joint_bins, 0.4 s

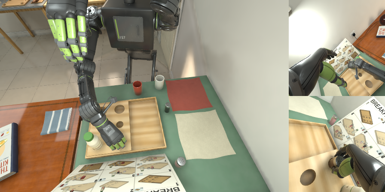R joints 65 0 -46 45 57 -65 -26, 640 25 818, -1 1 -100, 59 81 0, 34, tips 16 23 124, 21 72 126, 4 73 126, -12 66 122, -28 67 110. L joints 125 -1 -72 47 76 -102 46, 540 -16 1275, 0 0 -100, -100 0 0, 96, tips 15 9 124, 21 -102 125, 4 -103 125, -12 -104 122, -28 -102 104. Torso joints 353. Base. Camera 818 195 1465, -57 -10 -82, -13 99 -3

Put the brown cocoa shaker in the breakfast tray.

129 130 127 138 121 124 144 128 127 109 130 128 143 129 128 140 129 128 137 128 128 139 128 100 171 126 186 120 135 141 192 128 117 128 128 135 128 128 133 128 128 136 128 129 134 130 128 128 128 128
